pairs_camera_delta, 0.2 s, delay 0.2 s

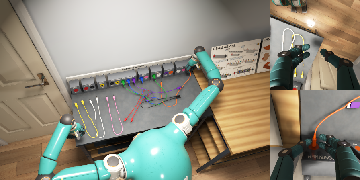R 446 -162 1641, -4 48 88, -93 31 -21, 18, tips 0 -18 145, 12 18 147, -12 16 146. L -360 281 1272, -2 52 86, -85 44 -28, 27, tips 0 23 146, 12 -21 147, -12 -21 147. Base. Camera 1384, 2 -53 -85

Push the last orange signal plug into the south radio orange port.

R: position x=-42 y=+4 z=-60 rotation rx=-0.4 ry=+1.4 rz=+3.1 grip=+3 thumb thumb_x=+0 thumb_y=-1 thumb_z=+1 index index_x=+0 index_y=+1 index_z=+0 middle middle_x=+0 middle_y=+2 middle_z=+0 | L: position x=+0 y=+0 z=+0 grip=+1 thumb thumb_x=+0 thumb_y=+1 thumb_z=+0 index index_x=+0 index_y=+0 index_z=+0 middle middle_x=+0 middle_y=+0 middle_z=+0 | base forward=+0 left=+0 turn_left=+0.0
